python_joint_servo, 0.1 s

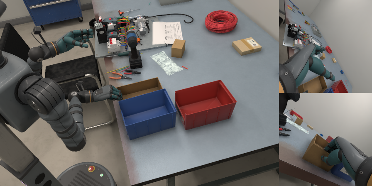R joints -1 4 -45 95 105 91 -91, 405 -144 64, 45 -46 -76, 54 -54 65, 4, tips 15 32 124, 21 53 125, 4 51 125, -12 55 121, -27 60 110. L joints 23 14 -42 144 -11 -75 118, 421 -32 378, 51 -85 -12, -86 -51 3, 96, tips 15 12 123, 21 -106 124, 4 -106 125, -13 -107 122, -28 -104 102. Torso joints 742. Camera -152 -715 906, 54 42 -73, 52 -85 -11
right.servo_j([-0.023, 0.068, -0.788, 1.654, 1.824, 1.584, -1.583])
right.gripper.move(0.004)
right.move_thumb(0.015, 0.032, 0.124)
right.move_index(0.021, 0.053, 0.125)
right.move_middle(0.004, 0.051, 0.125)
right.move_ring(-0.012, 0.055, 0.121)
right.move_little(-0.027, 0.060, 0.110)
left.servo_j([0.401, 0.252, -0.734, 2.508, -0.193, -1.308, 2.053])
left.gripper.move(0.096)
left.move_thumb(0.015, 0.012, 0.123)
left.move_index(0.021, -0.106, 0.124)
left.move_middle(0.004, -0.106, 0.125)
left.move_ring(-0.013, -0.107, 0.122)
left.move_little(-0.028, -0.104, 0.102)
torso.move(0.742)

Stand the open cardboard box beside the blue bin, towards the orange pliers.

right.servo_j([-0.023, 0.067, -0.789, 1.645, 1.820, 1.582, -1.574])
right.gripper.move(0.000)
right.move_thumb(0.015, 0.035, 0.124)
right.move_index(0.021, 0.051, 0.125)
right.move_middle(0.004, 0.050, 0.124)
right.move_ring(-0.012, 0.054, 0.121)
right.move_little(-0.027, 0.060, 0.109)
